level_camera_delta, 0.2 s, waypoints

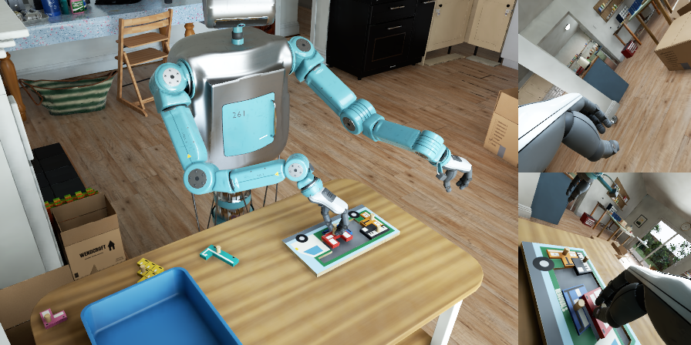R 221 856 1030, 9 100 -3, 87 -10 -49, 4, tips 15 37 124, 21 55 126, 5 58 126. L 616 811 1180, 15 97 17, -96 19 -22, 25, tips 15 -27 124, 22 -67 125, 4 -67 126. Base. Camera 1706, 0 54 84, 100 0 0

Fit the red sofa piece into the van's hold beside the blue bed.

R500503500500500500496t499504499i500499500m500497499 L500500500500500500501t500500500i500501500m500501500
